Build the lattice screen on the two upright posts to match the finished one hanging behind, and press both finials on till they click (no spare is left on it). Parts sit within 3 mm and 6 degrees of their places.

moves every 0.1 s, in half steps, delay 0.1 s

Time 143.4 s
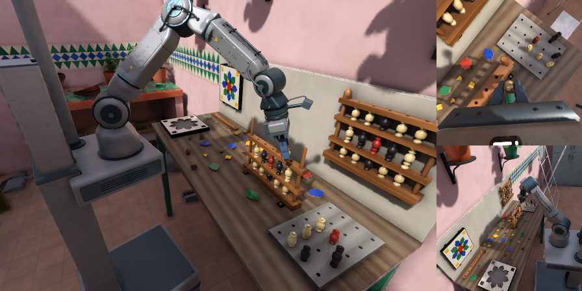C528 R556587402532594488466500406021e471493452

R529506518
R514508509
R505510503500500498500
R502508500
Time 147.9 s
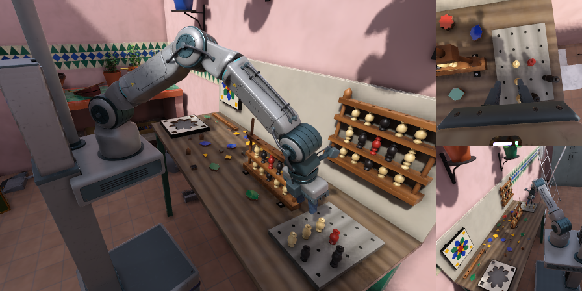C528 R564610366530594515545500410035e486515407

R508510483
R502504492
R500500498
hold
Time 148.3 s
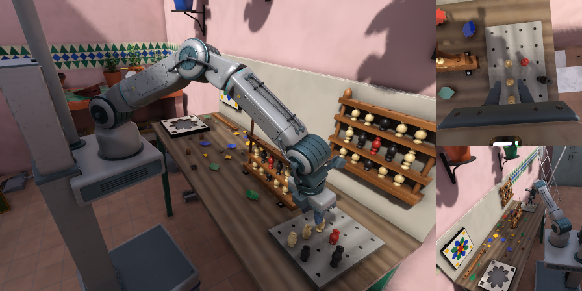C528 R566613362530594516546500411035e487520403

hold
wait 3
R500508500
R500520500
R500538500
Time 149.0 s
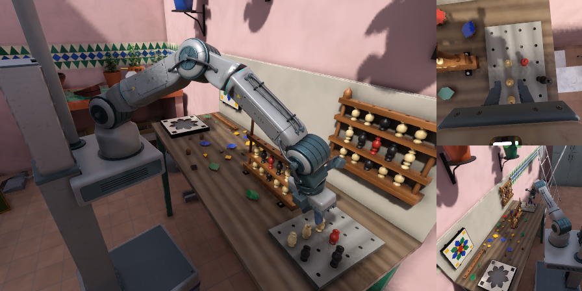C528 R566614362530594516546500411035e488520403

R498554500
R498560500
R500558500498500498500e515532497
R500544502
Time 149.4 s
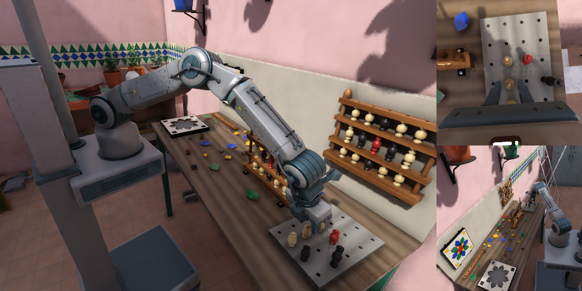C528 R566624362530594516546500411035e489525401

R500528502
R500510500
hold
hold
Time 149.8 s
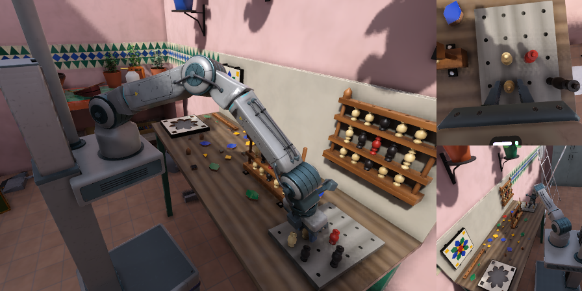C528 R566630362531594515546499411035e491529401

R500500500500500500465
hold
hold
hold
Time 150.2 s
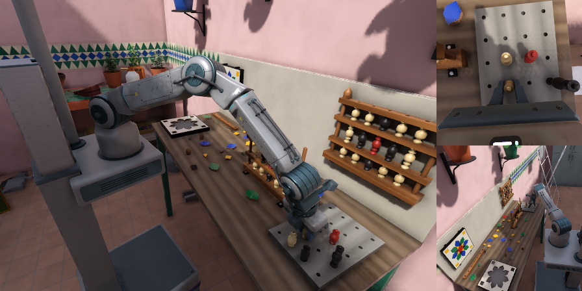C528 R566630362531594515546499411021e491529401

R500492500
R500480500
R496460511500494500500
R488440528500484500500
R479434551500476502500
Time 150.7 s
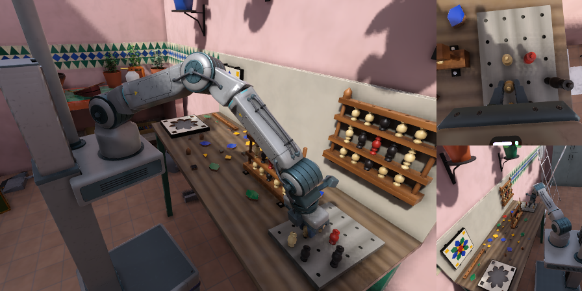C528 R566626362531594516547499412021e490526402

R470442575500472502500
R463452590502470500500
R460456596502470500500
R460458596502472502500
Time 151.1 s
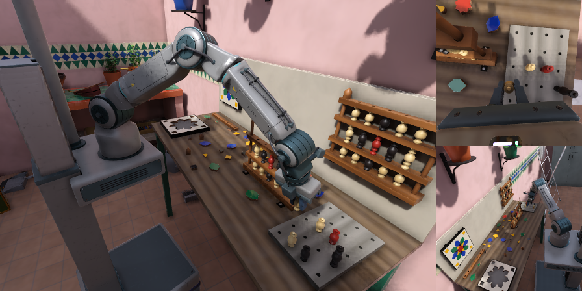C528 R560614377527594521564499423021e484511409

R462458596500472502500
R462458596500472500500e465448548
R460456596502472500500
R462458596502472502500
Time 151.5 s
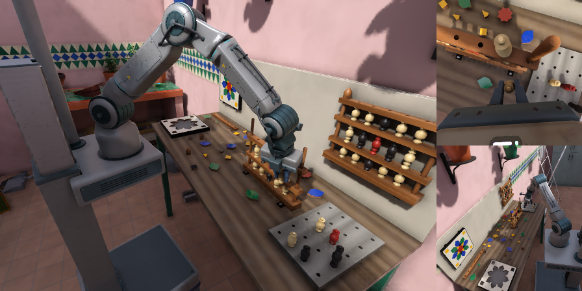C528 R550603401521594527580499440021e474496421

R462458594500472502500
R462458594500472500500
R462458596500472500500
R462458596502472500500
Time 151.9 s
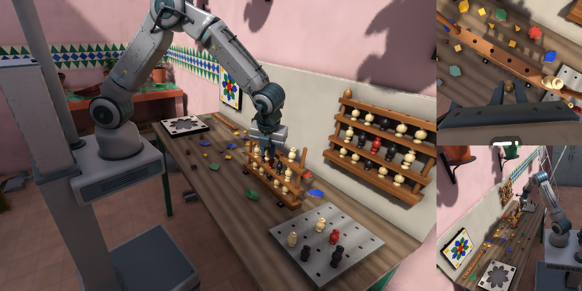C528 R542594421515594531591499458021e465487429

R464460595502472502500
R478468587500474502500
R503484576500482500500
R521498557502490500500
